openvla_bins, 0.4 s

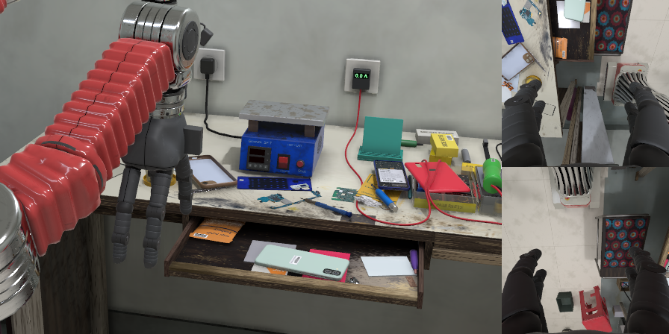R -117 73 962, -7 92 37, 20 -35 91, 126, tips 18 -74 147, 18 74 147, -18 74 147, -18 -74 147. L -157 -110 1367, -3 93 37, -20 36 -91, 126, tips 18 74 147, 18 -74 147, -18 -74 147, -18 74 147. Camera 712, 3 -93 -37

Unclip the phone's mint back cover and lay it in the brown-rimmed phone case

130 165 142 130 126 134 255 128 128 128 128 128 128 128 128 128 128 128 128 127 154 139 128 128 128 255 128 128 128 128 128 128 128 128 128 128 128 128
